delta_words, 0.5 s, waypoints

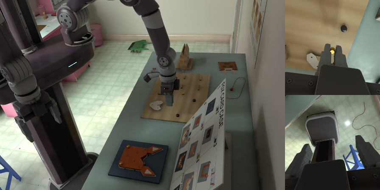R -382 525 589, 0 100 0, -66 0 -76, 94. L 46 679 864, 1 100 0, -27 1 -96, 11. Base. Camera 746, -6 59 81, 99 11 0

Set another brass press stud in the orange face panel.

R right 0 L left 92 up 1 near 172 tipaway 0 close 11 B500500500
